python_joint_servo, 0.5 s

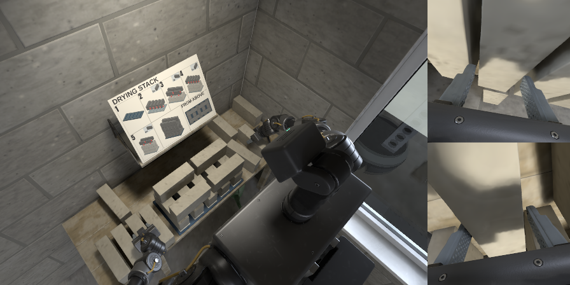R joints 28 45 -57 45 -28 -7 68, 502 -549 765, 39 -1 -92, 1 100 0, 74. L joints 24 37 -85 86 19 -44 75, 471 251 794, 65 -3 -76, -1 100 -5, 63. Torso joints 937. Base. Camera 32 297 2068, 38 -41 -83, -67 -74 5
right.servo_j([0.494, 0.781, -0.993, 0.779, -0.482, -0.124, 1.188])
right.gripper.move(0.074)
left.servo_j([0.416, 0.654, -1.477, 1.508, 0.324, -0.775, 1.303])
left.gripper.move(0.063)
torso.move(0.937)
base.move(0.000, 0.000, 0.000)

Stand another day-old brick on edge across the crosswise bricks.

right.servo_j([0.506, 0.776, -0.995, 0.768, -0.493, -0.125, 1.186])
left.servo_j([0.421, 0.616, -1.484, 1.439, 0.296, -0.783, 1.296])
torso.move(0.935)
